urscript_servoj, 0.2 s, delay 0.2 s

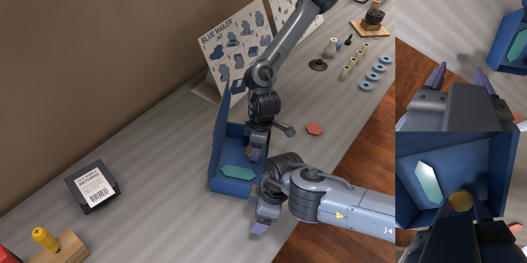R joints 27 14 -81 68 -47 -48 119, 288 -43 846, 0 -1 -100, -1 -100 1, 52. L joints -22 24 -20 102 -28 -65 54, 255 218 911, 9 0 -100, -1 -100 0, 70. Torso joints 717. Base. Camera 321 584 1625, 16 -64 -75, -97 -24 -1
servoj([0.4692, 0.2445, -1.4211, 1.1788, -0.8116, -0.8435, 2.0746]) # right
rq_move(113) # right
servoj([-0.3821, 0.4265, -0.3470, 1.7856, -0.4840, -1.1428, 0.9502]) # left
rq_move(66) # left
set_torso([0.717])
set_base([0.000, 0.000, 0.0000])

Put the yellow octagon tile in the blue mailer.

servoj([0.4644, 0.1762, -1.4902, 0.9940, -0.6661, -0.7426, 1.9747]) # right
rq_move(77) # right
servoj([-0.3830, 0.4265, -0.3450, 1.7860, -0.4858, -1.1422, 0.9503]) # left
